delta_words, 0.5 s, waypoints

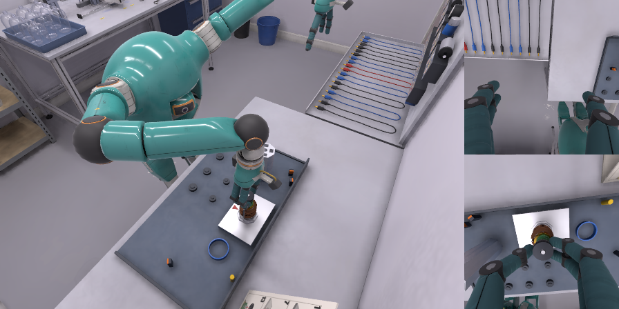R 31 598 373, 1 100 0, -60 0 -80, 23, tips 0 -20 145, 12 20 147, -12 20 146. L 287 427 905, 0 100 0, -55 0 -83, 126, tips 0 75 145, 12 -74 147, -12 -74 147. Base. Camera 728, -2 76 65, 100 2 0

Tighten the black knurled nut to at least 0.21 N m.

R right 1 down 1 near 1 tipaway 1 cw 66 close 15t500515494i500488496m500487496 L right 0 B500500500
